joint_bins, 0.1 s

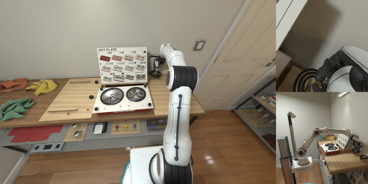R joints 11 37 64 -8 49 -20, 837 -111 101, 0 1 -100, 100 -10 -1, 16, tips 22 48 177, 34 85 178, 9 85 178, -14 57 94, -30 55 85. Torso joints 432. Base. Head -5 45. Camera 24 149 621, 70 -6 -71, -9 -100 0

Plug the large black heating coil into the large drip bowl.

128 128 130 129 125 128 29 128 128 128 128 128 128 128 128 128 128 128 128 128 128 128 128 128 128 128 128 128
